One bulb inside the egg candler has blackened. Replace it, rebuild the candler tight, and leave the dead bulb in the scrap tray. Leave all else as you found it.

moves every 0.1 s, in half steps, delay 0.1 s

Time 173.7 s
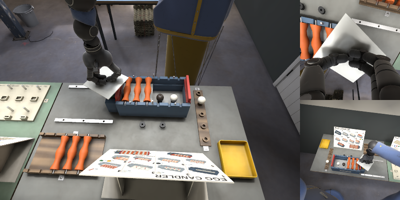C556 R439642372500600500402500518000t500484658i515506659m485507659e379516453

R403502494500592503500e468528552
R408524495500588503500e470540539
R419550496500576503500e474550522
R448580498500550503500e482554500
R477600498500524503500e487556482
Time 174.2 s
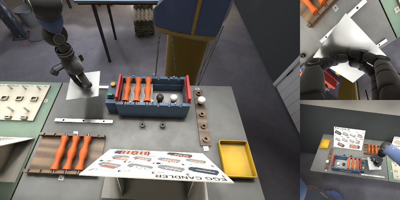C556 R416654371501600501439500580000t500484658i515506659m485507659e372527461

R497600500e492552475
R506588500
R506572500e487564491
R504560502e482582500
R503550503e484576503
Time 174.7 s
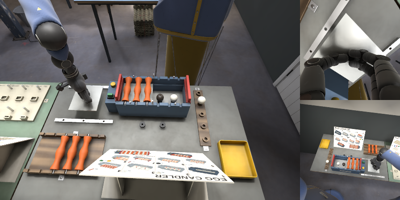C556 R415677371500600501442499582000t500484658i515506659m485507659e369543456

R504542502
R506532500
R506522500
R503510500
hold
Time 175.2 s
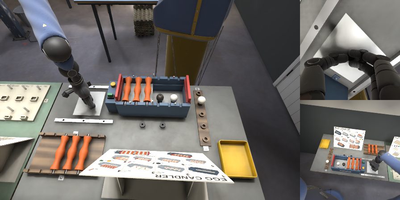C556 R415686371499600501442499581000t500484658i515506659m485507659e368550454

hold
hold
Rt500505497i500498498m500497498
Rt500498500i500507500m500506500
Rt500491501i500514501m500515501
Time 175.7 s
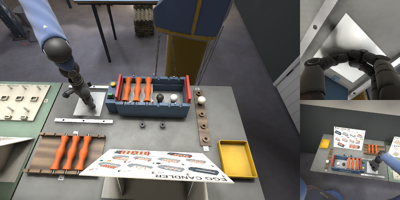C556 R415686371500600501442499581005t500483658i515510659m485511659e368550454

Rt500488501i500518501m500517500
Rt500491501i500516500m500515500
Ri500512500m500511500
Rt500499500i500508500
hold
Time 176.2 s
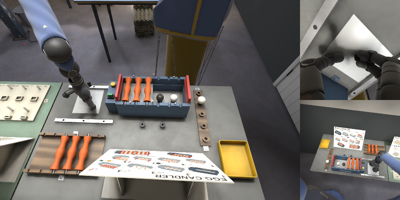C556 R415686371500600500442499581035t500472659i515530660m485530660e368550455

Ri500501500
Ri500497500m500498500
R501488502i500495500m500496500
R501472502m500496500
R504452502
R504434502
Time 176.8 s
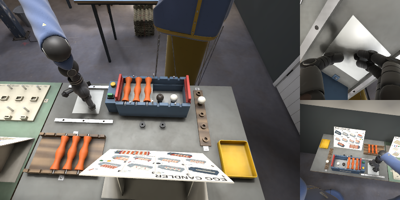C556 R415680371500600500442500581032t500473659i515526660m485527660e368548456

R503428500500500500500
R503430500e500470516
R501450502e502476509
R503476500
hold
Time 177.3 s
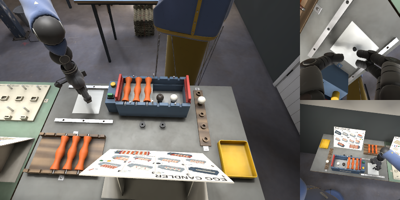C556 R415666371500600500442500581031t500473659i515526660m485526660e368541460

hold
hold
Rt500498503i500502503m500502503
Rt500484514i500516513m500516513
Rt500465519i500539519m500539519
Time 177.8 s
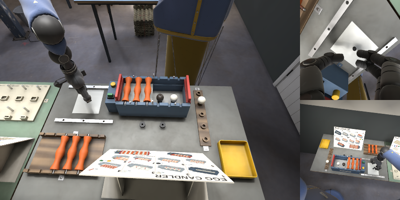C556 R415666371500600500442500581041t500468664i515531665m485532666e368541460

Rt500446514i500549515m500548515
Rt500456504i500541505m500541505
Rt500474498m500522499
Rt500489497i500513497m500513497
hold
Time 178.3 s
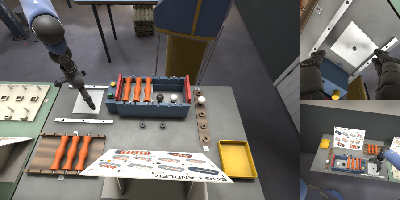C556 R415667371500600500442500581151t500411677i515584679m485584680e368541460

Ri500505499m500505499
R504492502500504500500t500505500i500496500m500496500
R511474501500516500500t500513500i500487500m500488500
R520454501500532503500t500513500m500488500
R531434502500554503500t500510499i500489499m500490499
